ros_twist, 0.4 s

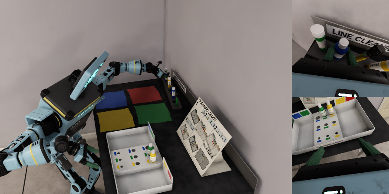R 467 -272 153, 61 48 -64, 62 -78 0, 110. L 341 927 74, 54 62 -57, 75 -66 -1, 35. Base. Camera 1242 -1085 1216, -42 74 -53, 88 48 -2

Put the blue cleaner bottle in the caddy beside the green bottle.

right_twist: {linear: {x: 0.000, y: 0.000, z: 0.000}, angular: {x: 0.00, y: 0.00, z: 0.00}}
right_gripper: {position: 0.110}
left_twist: {linear: {x: -0.002, y: -0.001, z: 0.029}, angular: {x: 0.00, y: 0.00, z: 0.00}}
left_gripper: {position: 0.000}
cmd_vel: {linear: {x: 0.000, y: 0.000}, angular: {z: 0.000}}
